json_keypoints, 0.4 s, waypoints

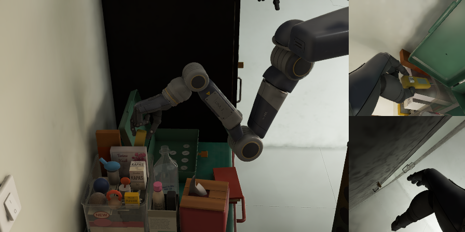R 459 77 428, 0 0 -100, 100 0 0, 96, tips 15 -12 123, 21 106 124, 4 106 125, -13 107 122, -28 104 102. L 134 680 210, -16 34 -92, -42 -87 -25, 14, tips 15 -28 124, 15 -68 125, 7 -44 64, -10 -42 57, -21 -41 51. Camera -1004 970 984, 81 -28 -52, -35 -94 -4
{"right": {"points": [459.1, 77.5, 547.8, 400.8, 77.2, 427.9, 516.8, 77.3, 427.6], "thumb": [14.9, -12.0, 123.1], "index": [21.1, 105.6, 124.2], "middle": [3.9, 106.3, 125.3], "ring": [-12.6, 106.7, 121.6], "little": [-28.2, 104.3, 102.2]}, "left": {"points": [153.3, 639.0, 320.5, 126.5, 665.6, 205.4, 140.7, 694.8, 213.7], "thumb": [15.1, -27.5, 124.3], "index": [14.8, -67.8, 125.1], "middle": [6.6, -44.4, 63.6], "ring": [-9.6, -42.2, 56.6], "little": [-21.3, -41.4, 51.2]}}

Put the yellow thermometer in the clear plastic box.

{"right": {"points": [458.7, 77.5, 547.9, 400.5, 77.4, 427.9, 516.5, 77.4, 427.8]}, "left": {"points": [147.6, 626.7, 291.9, 127.3, 667.5, 180.5, 135.6, 684.5, 187.0], "thumb": [15.4, -37.4, 121.6], "index": [16.1, -58.4, 123.1], "middle": [6.6, -44.4, 63.5], "ring": [-9.8, -42.1, 57.1], "little": [-20.6, -41.0, 51.8]}}
